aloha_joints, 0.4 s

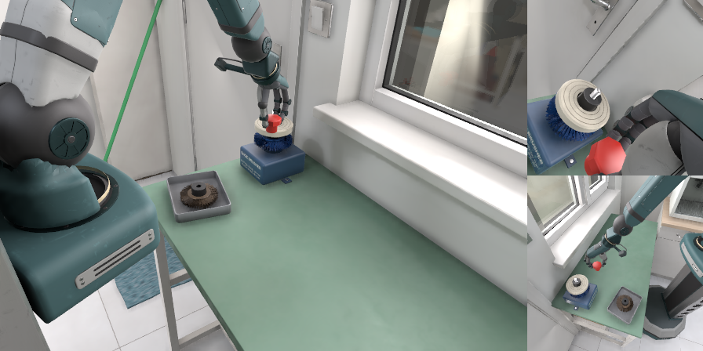R joints -3 28 116 -2 0, 601 47 220, 0 0 -100, 100 6 0, 38, tips 15 19 124, 21 73 125, 3 72 125. Torso joints 711. Camera -122 -455 625, 68 49 -55, 60 -80 3
[-0.059, 0.494, 2.030, -0.027, -0.004, 0.40, 0.015, 0.019, 0.124, 0.021, 0.073, 0.125, 0.003, 0.072, 0.125, 0.711]

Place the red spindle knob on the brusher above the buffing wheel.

[-0.127, 0.624, 1.718, 0.151, -0.004, 0.24, 0.015, 0.045, 0.117, 0.021, 0.056, 0.121, 0.004, 0.063, 0.122, 0.711]
